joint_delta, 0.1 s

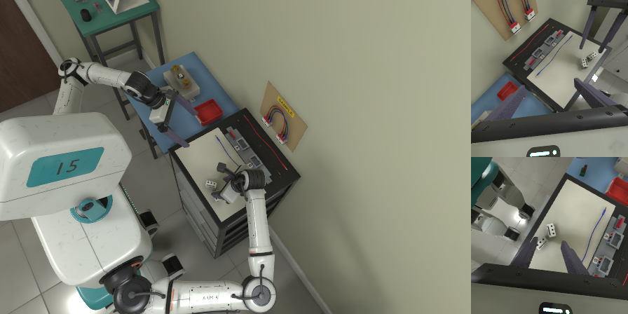R joints 86 36 -78 99 -75 84 -49, 431 -60 67, -14 37 -92, 93 37 1, 62. L joints 73 65 -52 129 -93 79 19, 441 175 140, 42 -39 -82, -69 -73 0, 128. Torso joints 325. Base. Camera 191 -350 1128, 30 31 -90, 83 -56 8

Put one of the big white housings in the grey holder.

R499526497545487453602500 L502499501499501502501500 T499 B500500500
